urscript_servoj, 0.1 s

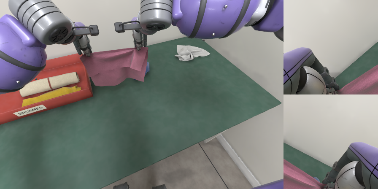R joints 116 40 -95 113 45 -75 81, 563 -92 276, 20 0 -98, 98 0 20, 0, tips 15 39 124, 22 50 125, 4 47 125, -12 47 121. L joints 84 34 -55 114 31 -92 58, 562 96 277, 21 0 -98, -98 0 -21, 0, tips 15 -39 125, 22 -50 125, 6 -49 125, -13 -47 122. Torso joints 471. Base. Head -12 54. Camera 139 -15 550, 57 -12 -81, -21 -98 0
servoj([2.0321, 0.7028, -1.6604, 1.9721, 0.7923, -1.3081, 1.4052]) # right
rq_move(255) # right
set_thumb([0.015, 0.039, 0.124]) # right
set_index([0.022, 0.050, 0.125]) # right
set_middle([0.004, 0.047, 0.125]) # right
set_ring([-0.012, 0.047, 0.121]) # right
servoj([1.4704, 0.5969, -0.9669, 1.9846, 0.5371, -1.6107, 1.0128]) # left
rq_move(255) # left
set_thumb([0.015, -0.039, 0.125]) # left
set_index([0.022, -0.050, 0.125]) # left
set_middle([0.006, -0.049, 0.125]) # left
set_ring([-0.013, -0.047, 0.122]) # left
set_torso([0.471])
set_base([0.000, 0.000, 0.0000])
set_head([-0.2108, 0.9441])

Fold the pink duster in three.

servoj([2.0318, 0.7076, -1.6602, 1.9750, 0.7915, -1.3061, 1.4040]) # right
set_thumb([0.021, 0.077, 0.103]) # right
set_index([0.018, 0.027, 0.114]) # right
set_middle([0.005, 0.035, 0.118]) # right
servoj([1.4716, 0.5947, -0.9681, 1.9848, 0.5358, -1.6135, 1.0133]) # left
set_thumb([0.020, -0.079, 0.103]) # left
set_index([0.018, -0.026, 0.113]) # left
set_middle([0.005, -0.037, 0.118]) # left
set_base([0.005, 0.036, 0.0209])
